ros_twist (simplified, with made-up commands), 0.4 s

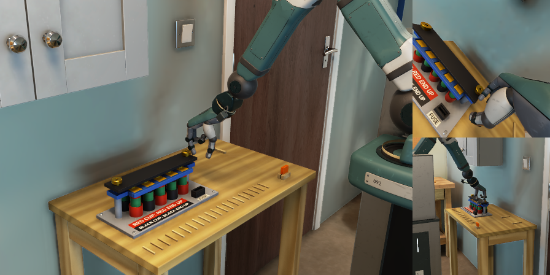R 147 -522 117, -2 0 -100, 16 -99 0, 19, tips 15 23 124, 14 71 126, 7 44 74. Base. Camera 1068 295 628, -71 -61 -35, -66 75 2

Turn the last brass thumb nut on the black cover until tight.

twist: {linear: {x: 0.074, y: -0.012, z: -0.001}, angular: {x: -0.01, y: 0.00, z: 0.15}}
gripper: {position: 0.020}
thumb: {thumb_x: 0.000, thumb_y: 0.000, thumb_z: 0.000}
index: {index_x: 0.002, index_y: 0.000, index_z: 0.000}
middle: {middle_x: 0.000, middle_y: 0.000, middle_z: 0.000}
cmd_vel: {linear: {x: 0.000, y: 0.000}, angular: {z: 0.000}}
